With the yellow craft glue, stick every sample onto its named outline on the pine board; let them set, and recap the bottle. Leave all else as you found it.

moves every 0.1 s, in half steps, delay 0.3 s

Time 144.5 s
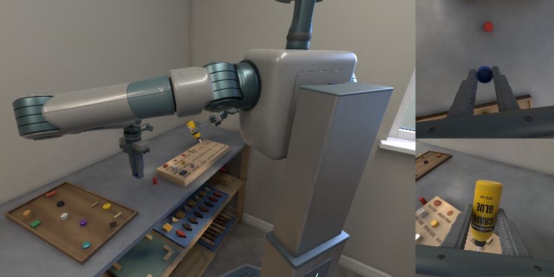C524 R480612534415549481495527596042e621574530 L427631446500600500586500448028e402538366

L599500607
L599500607
L599500607502502500500
L597500607
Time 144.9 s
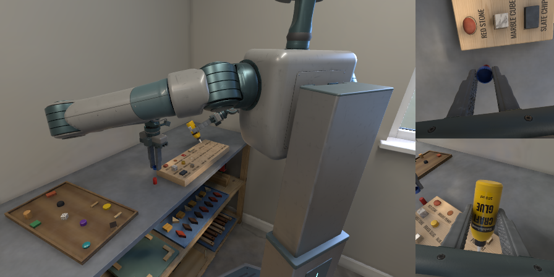C524 R480612534415549481495527596042e621574530 L443632464500600499586499448028e402547388

L599500605
L599500605
L597502605e565522633
L592500600
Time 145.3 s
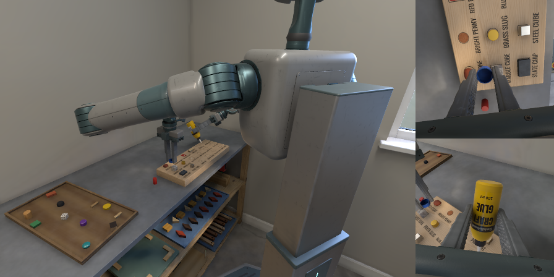C524 R480612534415549481495527596042e621574530 L458632482500600500585499448028e408554411

L582500590
L567500572
L551500552
L531498529
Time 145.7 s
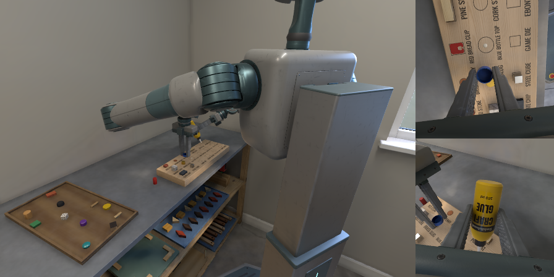C524 R480612534415549481495527596042e621574531 L474633499500600500585499447028e418558432

hold
L505498503
hold
hold
